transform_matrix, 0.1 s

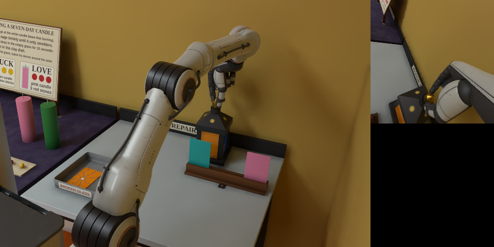R 787 101 1100, 0 -1 -100, 68 74 0, 14, tips 20 43 176, 22 92 178, 9 64 90, -14 60 80, -32 60 73. Base. Camera -410 -451 1667, 77 44 -45, 51 -86 4
matrix: -0.736 0.677 -0.001 0.787 0.677 0.736 -0.005 0.101 -0.003 -0.004 -1.000 1.100; gripper: 0.014; thumb: 0.020 0.043 0.176; index: 0.022 0.092 0.178; middle: 0.009 0.064 0.090; ring: -0.014 0.060 0.080; little: -0.032 0.060 0.073
base: 0.000 0.000 0.000

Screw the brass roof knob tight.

matrix: -0.873 0.487 -0.005 0.787 0.487 0.873 0.006 0.100 0.008 0.003 -1.000 1.100; gripper: 0.013; index: 0.022 0.091 0.177; ring: -0.014 0.061 0.080; little: -0.030 0.059 0.072
